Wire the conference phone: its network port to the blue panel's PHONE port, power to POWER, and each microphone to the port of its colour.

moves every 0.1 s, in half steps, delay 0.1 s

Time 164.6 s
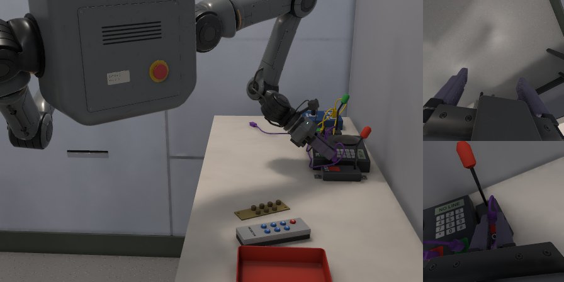C521 R588646601576559474468500405015e559535626 L379636647500600500580500560094e383610562

hold
hold
R500504500
R501508501
R501510501501498499500
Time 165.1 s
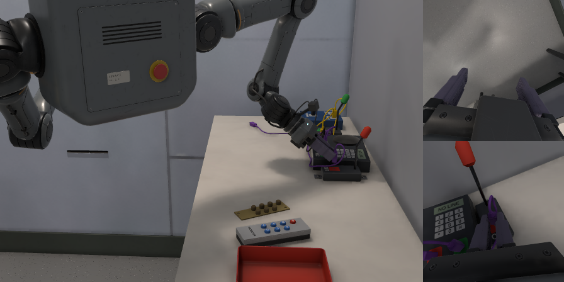C521 R588647601576560474468500405015e559536626 L379636647500600500580500560094e383610562

R500510500
R500512500500500500500
R500510500
R500506500
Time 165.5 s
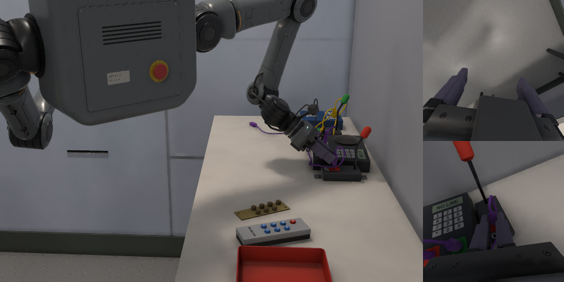C521 R588649602576559475468501405015e559539626 L379636647500600500580500560094e383610562

hold
hold
R500512500
R500522500
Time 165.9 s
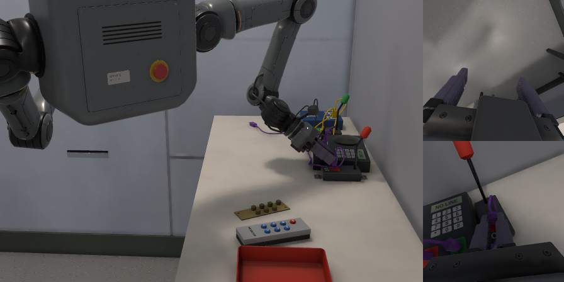C521 R588650602577559474468500405015e559540627 L379636647500600500580500560094e383610562

R500524500
R499524499
R499522499
R497520500
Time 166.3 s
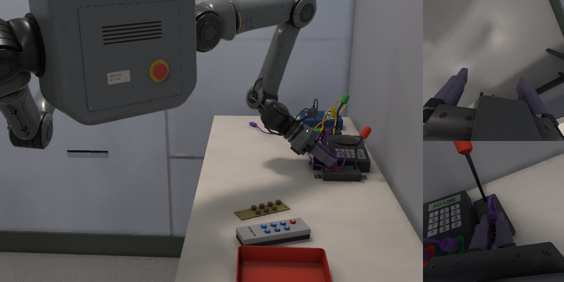C521 R588652602577558474468500405015e559543627 L379636647500600500580500560094e383610562

hold
hold
R497520500
R497522500
hold
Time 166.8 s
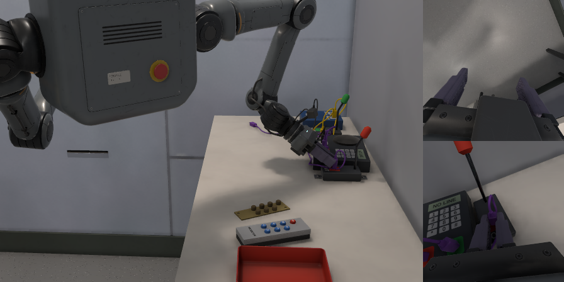C521 R588652602578557473468500405015e559544627 L379636647500600500580500560094e383610562

hold
R497510500
R496502499
R496500499
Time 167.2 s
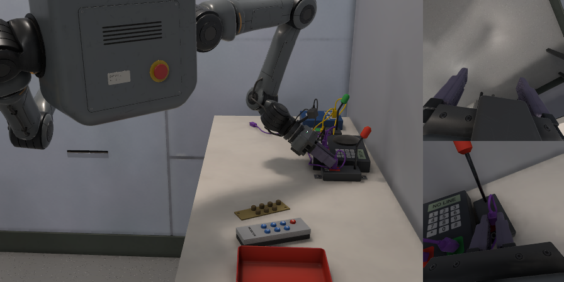C521 R588652601577558474468500405015e559543627 L379636647500600500580500560094e383610562

hold
hold
hold
R497500500501500501510
R496500502501500501508
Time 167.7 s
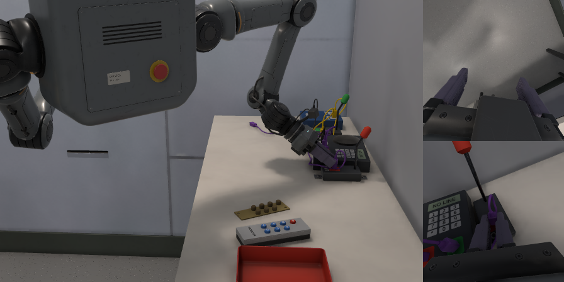C521 R588652601577559475468501405015e559542627 L379636647500600500580500560094e383610562

hold
R496502502
hold
R500500500
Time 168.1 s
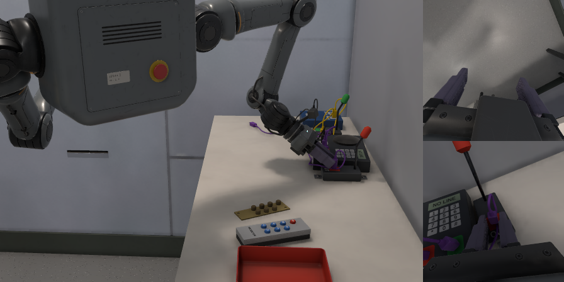C521 R588652602577559475468501405023e559542627 L379636647500600500580500560094e383610562

hold
hold
hold
R500500500499500501485
hold
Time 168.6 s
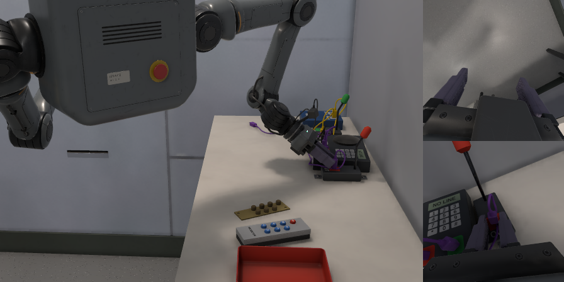C521 R588652602576559475468501405023e559542627 L379636647500600500580500560094e383610562

hold
hold
hold
hold
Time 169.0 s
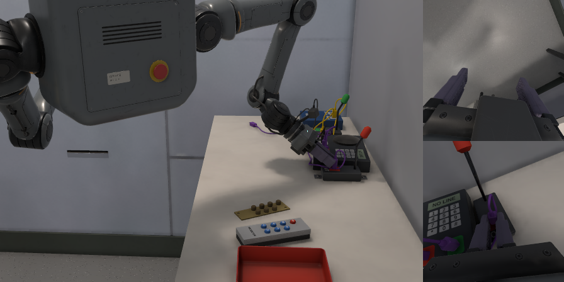C521 R588652602576560475468500405015e559541627 L379636647500600500580500560094e383610562

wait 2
R500496500
R500492500
R500486500
R500482500
R500476500
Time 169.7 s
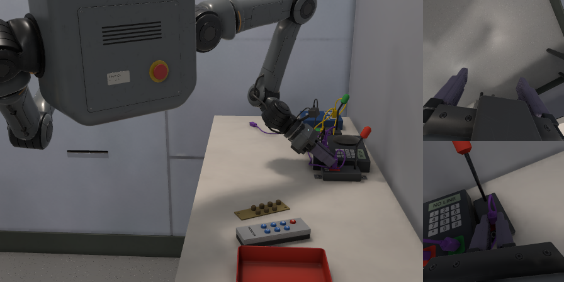C521 R588651602576560475468500405015e559540627 L379636647500600500580500560094e383610562

R500476500
R500478500
R497474500
R489464501
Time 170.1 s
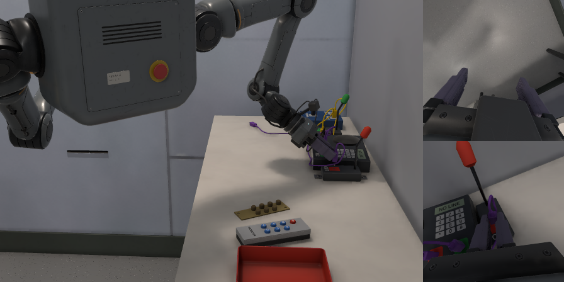C521 R588646602576560475468500405015e559535626 L379636647500600500580500560094e383610562

R479454502
R468458503e492476500
R465470503500500497500e489492512
R477484501e493500510
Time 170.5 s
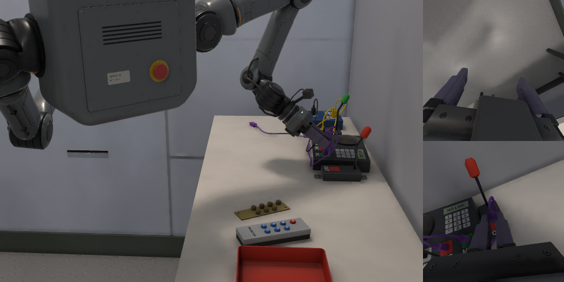C521 R582637602576560475468500405015e558529625 L379636647500600500580500560094e383610562

hold
hold
hold
hold
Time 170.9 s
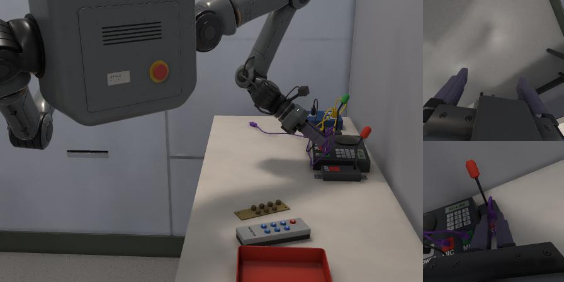C521 R580636602577559475468501405015e557529626 L379636647500600500580500560094e383610562

hold
R500502500
R499502499
hold
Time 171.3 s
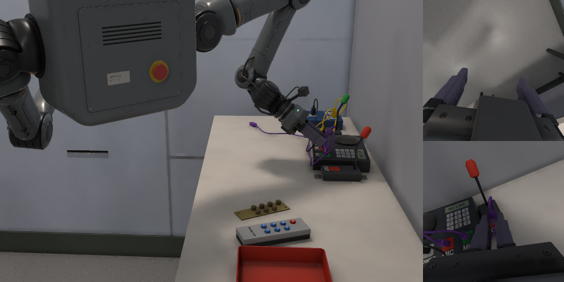C521 R580636602577559475468501405015e557529626 L379636647500600500580500560094e383610562

hold
hold
R500496492
R499490480e495482506
R498480466e484474512
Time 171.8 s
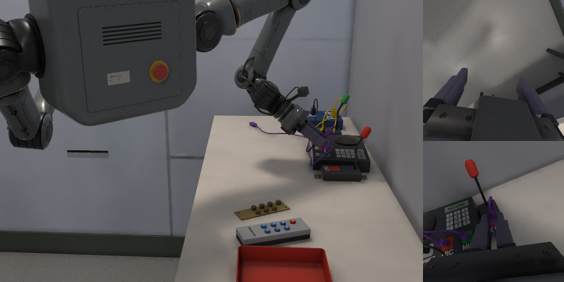C521 R580636601577559475468501405015e557529626 L379636647500600500580500560094e383610562

R498474455e480466516
R496470448e482472511
R498468446
R498474455499502501500
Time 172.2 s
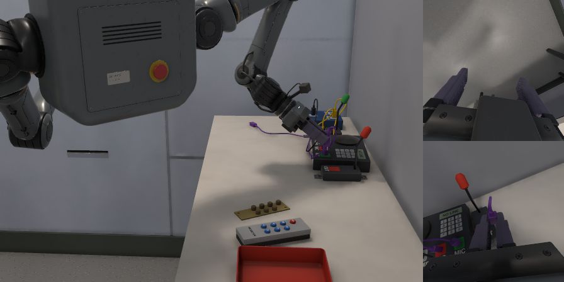C521 R580630592577559475468501405015e553524629 L379636647500600500580500560094e383610562

R498482466
R499490480e504494493
hold
R500500500
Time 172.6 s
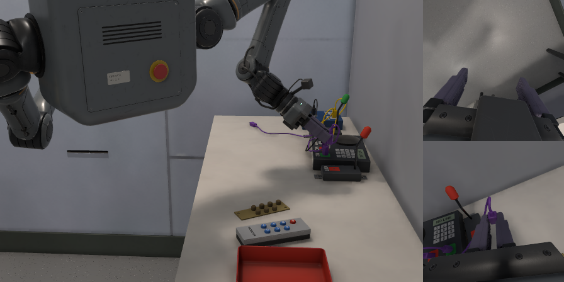C521 R579626584576559474468500405015e552520628 L379636647500600500580500560094e383610562

hold
hold
hold
R507514504501494499500
R515532508501486499500
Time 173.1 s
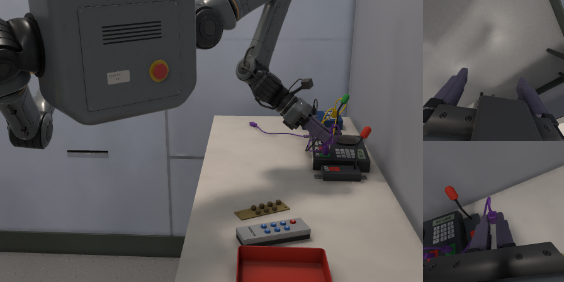C521 R579626584576559474468500405015e553520628 L379636647500600500580500560094e383610562

R522550512500478500500
R528564517500472500500
R527564527500474500500
R521556536500478500500
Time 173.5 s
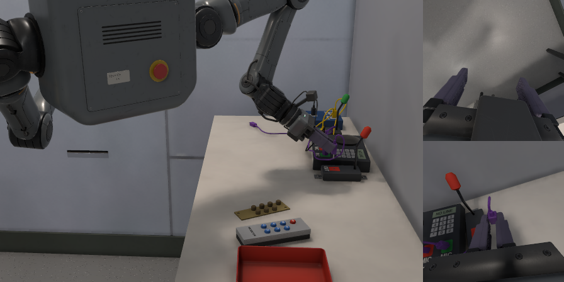C521 R584636587579559486482500402015e556533629 L379636647500600500580500560094e383610562

R515540543500486500500
R508524548500494500500
R504514547
R502510540
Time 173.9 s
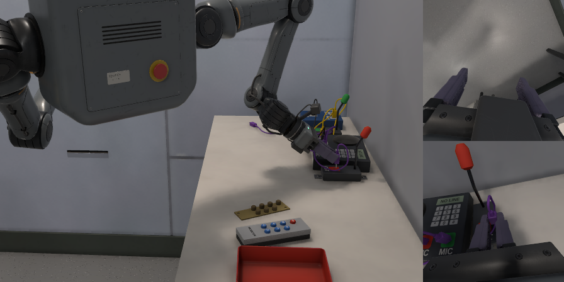C521 R587646596581559495493500400015e557540629 L379636647500600500580500560094e383610562

R500504521
R500502506
R500500500
hold
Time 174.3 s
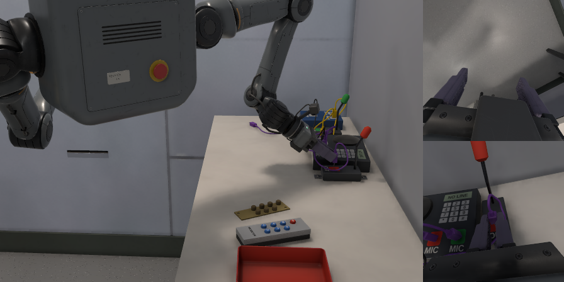C521 R588647601581559495493500400015e557540629 L379636647500600500580500560094e383610562

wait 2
R500502500
R500506500
R500508500
R500510500
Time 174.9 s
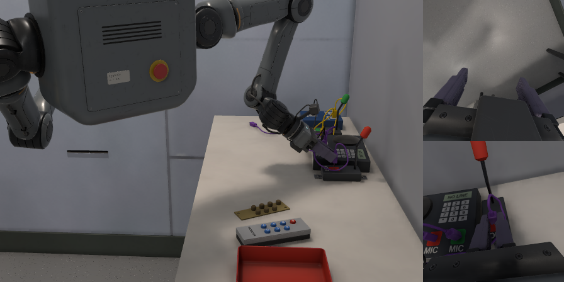C521 R588647601581559495493500400015e557540629 L379636647500600500580500560094e383610562

R501512499
R501510499
R500506500
hold
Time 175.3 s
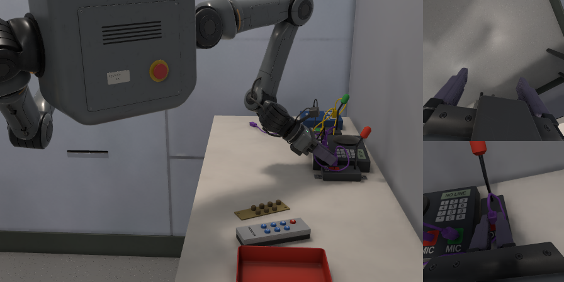C521 R588650601581559495493500400015e557542629 L379636647500600500580500560094e383610562

R500502500500500500500
hold
R500504500
R500512500
R500520500
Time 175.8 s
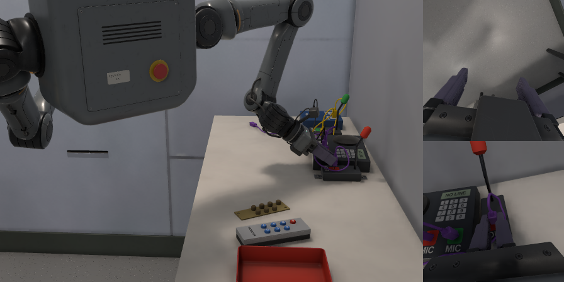C521 R588650601581559495494500400015e557543629 L379636647500600500580500560094e383610562

R500522500
R500522500
R500522500
hold
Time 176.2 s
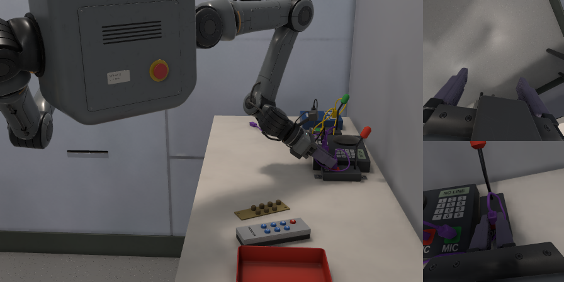C521 R588652601581558494494500400015e557547629 L379636647500600500580500560094e383610561

hold
R500506500
R500500500
hold
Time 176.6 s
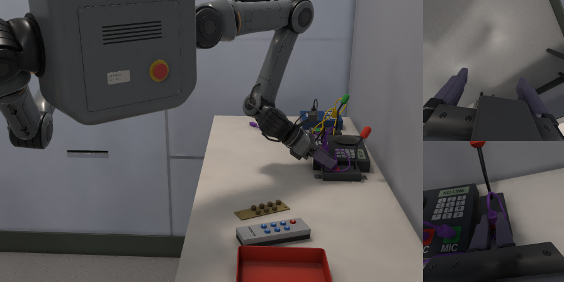C521 R588652601582558495494500400015e557547629 L379636647500600500580500560094e383610561

hold
R500500500500500500500
hold
hold
R500500500500500500510
R500500500500500500508
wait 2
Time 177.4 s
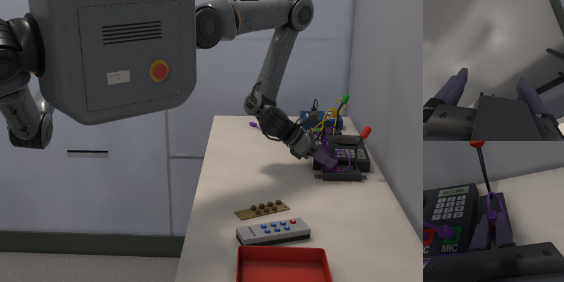C521 R588652601581558495493500400015e557546629 L379636647500600500580500560094e383610562

hold
hold
hold
hold
R492492500502500510510
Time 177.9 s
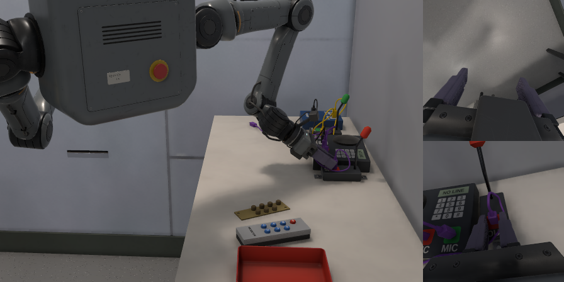C521 R588652601581558495494500400023e557546629 L379636647500600500580500560094e383610562

R482482502501500520500
R475474507501502528500
R465474514503504535500
R449474535504512531500
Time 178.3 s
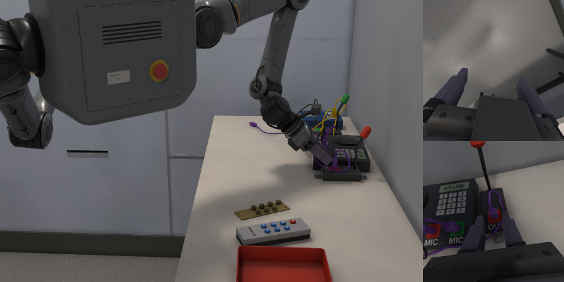C521 R584648602571571495492500400033e555531629 L379636647500600500580500560094e383610562

R436476555505522524500
R431480570507528522500
R436484577508528524500
R443490580508528524500
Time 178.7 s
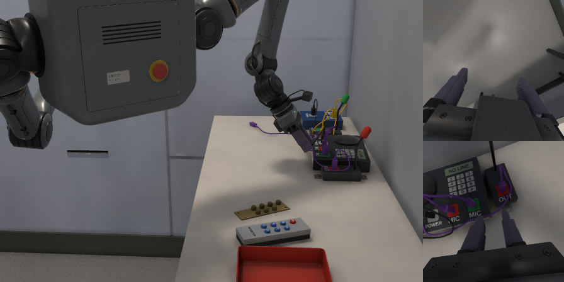C521 R570643615554583488476502403033e551514626 L378636647500600500580500560094e383610562

R447494582510528525500
R454496586511526524500
R461498587512526525500
R470500586514526526500
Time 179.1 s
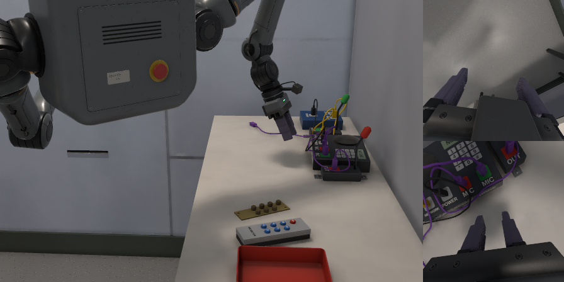C521 R559642633536592486456503410033e551508621 L379636647500600500580500560094e383610562

R476502589515524525500
R479504589517522523500
R477504590518522525500
R477502590518522525500
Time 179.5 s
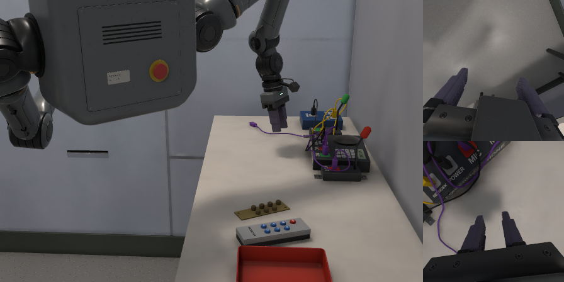C521 R553642652516598492440503420033e554510619 L379636647500600500580500560094e383610562

R479502589518520525500
R477504590521518525500
R477506593524518524500
R479508594525518523500
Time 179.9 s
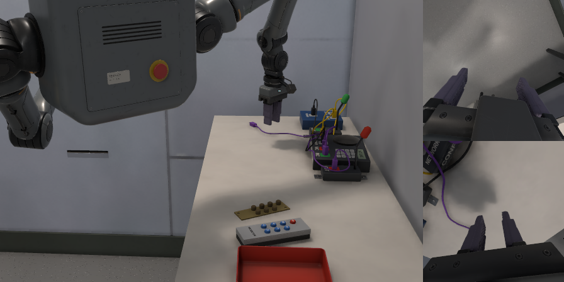C521 R548643672496600506428501430033e557516618 L379636647500600500580500560094e383610562

R477508596525518523500
R475508599525516523500
R475508602526514521500
R475510604528514520500
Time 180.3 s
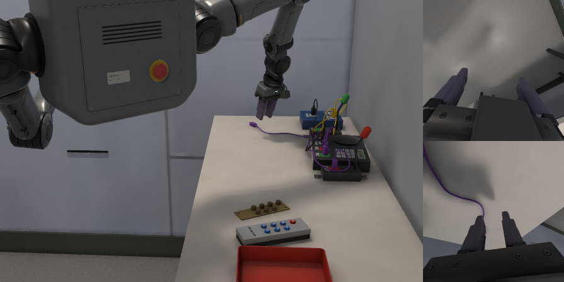C521 R543645694481595525420500440033e560525620 L379636647500600500580500560094e383610562

R476512606531514520500
R476518600529512519500
R480528584525510514500
R487536550517506508500
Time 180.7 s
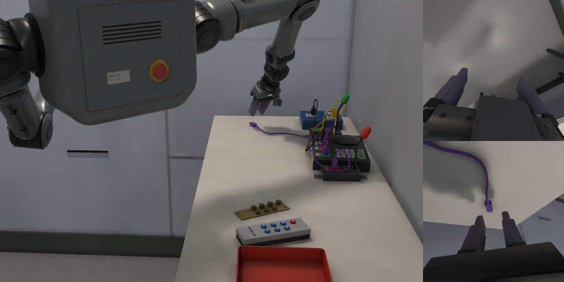C521 R538648716471584546415499448033e560538625 L379636647500600500580500560094e383610562

R495540517510502504500
R501526501
R501510499
hold
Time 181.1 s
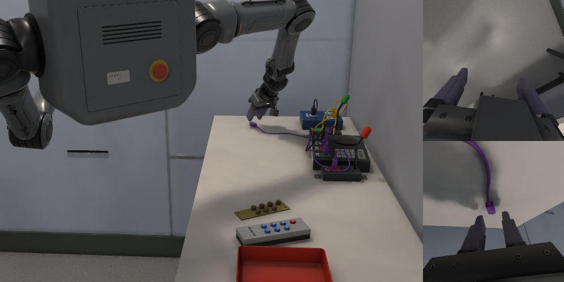C521 R537655720469580552414500449033e558546628 L379636646500600500580500560094e383610562

hold
R500512500500502500500
R501524501
R500530503
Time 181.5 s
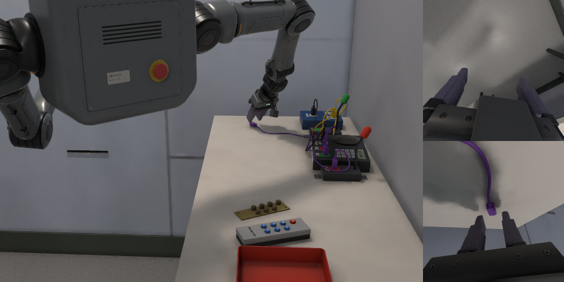C521 R537656721470580552413500450033e558547629 L379636647500600500580500560094e383610562

R500526503
R501516501501502499500
hold
R500500500500500500500
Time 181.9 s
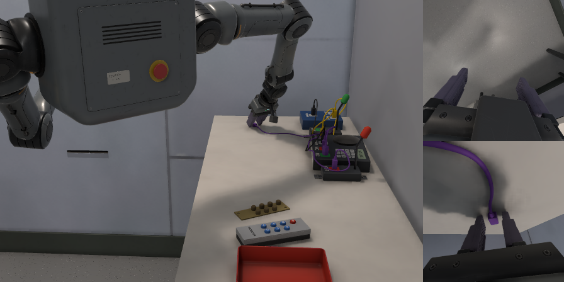C521 R537661721471580553413501451033e557551630 L379636647500600500580500560094e383610562

R500500500500500500475
hold
R500500500
hold
hold
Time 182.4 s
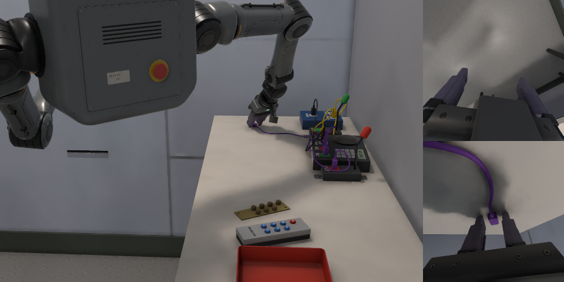C521 R537661721471580553413501451026e557551630 L379636647500600500580500560094e383610562

hold
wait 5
R501498501
hold
hold
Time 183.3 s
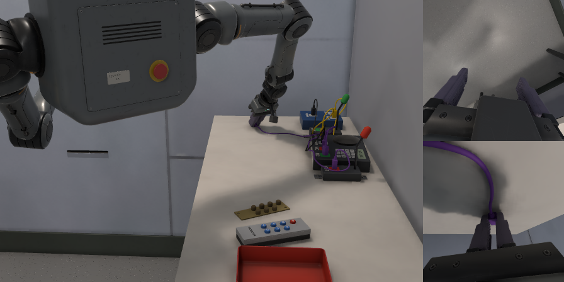C521 R537661721471580553413501451015e557551630 L379636647500600500580500560094e383610562

hold
R504484496499498499500
R511464491498498493500
R519450482495494482500
R521446471493490472500
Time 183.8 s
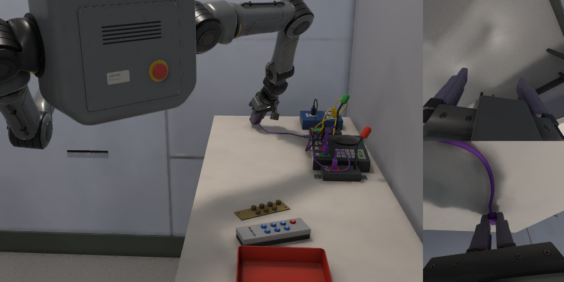C521 R538657720472581552413502450015e558547629 L378636647500600500580500560094e383610562

R522452461493490466500
R522460452493488466500
R522464447491486468500
R522466447491486468500
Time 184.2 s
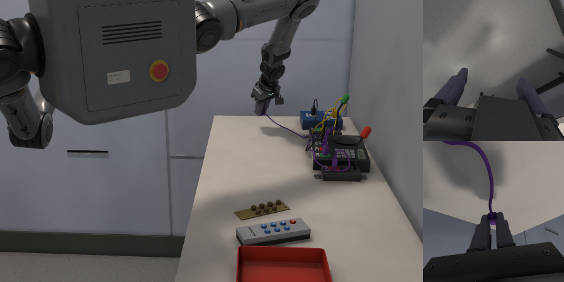C521 R543646712488588546420519443015e560535624 L379636647500600500580500560094e383610562

R520470448490486466500
R517472448491486468500
R520472448490486469500
R525474449487486469500
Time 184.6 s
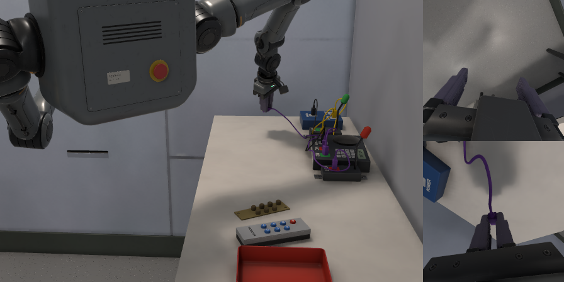C521 R547639701506591541434534433015e560524620 L379636647500600500580500560094e383610562

R528474455487484469500
R532476456487484469500
R538478459486484471500
R542482463486486471500
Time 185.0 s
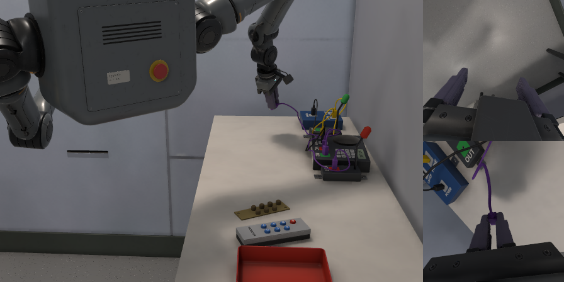C521 R554633690523591534451541423015e558517618 L379636647500600500580500560094e383610562

R547482470485486472500
R550486472482486473500
R554488476482486473500
R557490482482486473500
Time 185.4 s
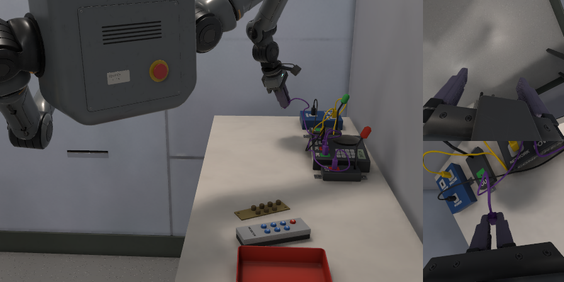C521 R564630683539588527469540414015e555512618 L379636647500600500580500560094e383610562

R559492489482486473500
R561496496480486474500
R561500510479488473500
R560504523479488473500
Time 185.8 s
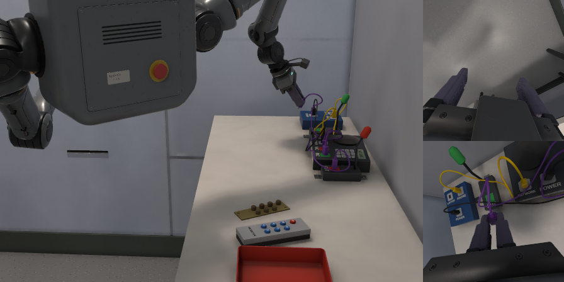C521 R577628680554582520486531406015e553513622 L379636647500600500580500560094e383610562

R555512531478488474500
R550520537478488474500
R540534534480490474500
R529548524480492474500
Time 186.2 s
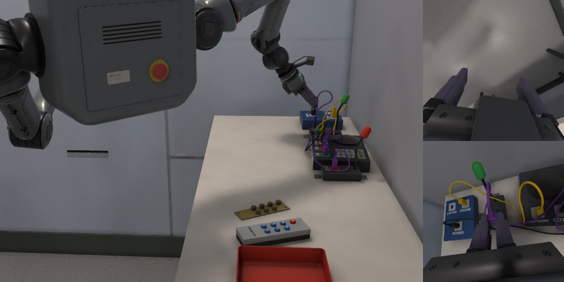C521 R589630687568573512500516401015e552525630 L379636647500600500580500560094e383610562

R516554512482492478500
R507550501485494481500
R501546499491496486500
R499542499
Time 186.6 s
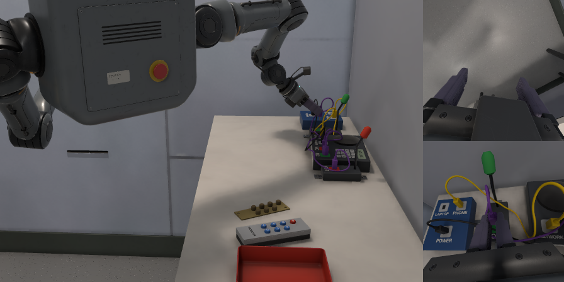C521 R593641690578562506507502400015e554549633 L379636647500600500580500560094e383610562

R499524501
hold
hold
hold
